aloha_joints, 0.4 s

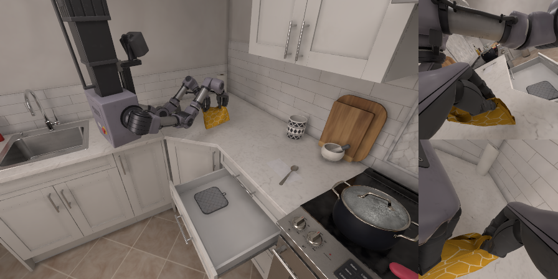R joints 63 -15 67 3 -94 -14, 707 -97 465, 0 0 -100, 90 44 0, 1, tips 15 35 125, 21 51 126, 5 51 125, -11 47 122, -28 49 109. L joints 56 -18 75 52 -111 -45, 580 -58 464, -12 -35 -93, -1 94 -35, 0, tips 13 -36 125, 21 -51 126, 5 -50 127, -11 -48 122, -28 -48 110. Torso joints 502. Base. Camera -272 -1082 1052, 55 64 -53, 74 -67 -3
[0.981, -0.313, 1.317, 0.905, -1.938, -0.781, 0.00, 0.013, -0.036, 0.125, 0.021, -0.051, 0.126, 0.005, -0.050, 0.127, -0.011, -0.048, 0.122, -0.028, -0.048, 0.110, 1.093, -0.254, 1.165, 0.047, -1.644, -0.250, 0.01, 0.015, 0.035, 0.125, 0.021, 0.051, 0.126, 0.005, 0.051, 0.125, -0.011, 0.047, 0.122, -0.028, 0.049, 0.109, 0.502, 0.000, 0.000, 0.000]

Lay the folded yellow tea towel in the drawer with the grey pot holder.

[0.979, -0.314, 1.319, 0.904, -1.939, -0.780, 0.00, 0.017, -0.061, 0.116, 0.020, -0.038, 0.121, 0.005, -0.041, 0.122, -0.011, -0.047, 0.122, -0.029, -0.048, 0.110, 1.092, -0.254, 1.167, 0.045, -1.644, -0.247, 0.00, 0.018, 0.057, 0.117, 0.020, 0.039, 0.120, 0.005, 0.045, 0.122, -0.010, 0.047, 0.122, -0.028, 0.048, 0.109, 0.502, -0.051, -0.070, 0.006]
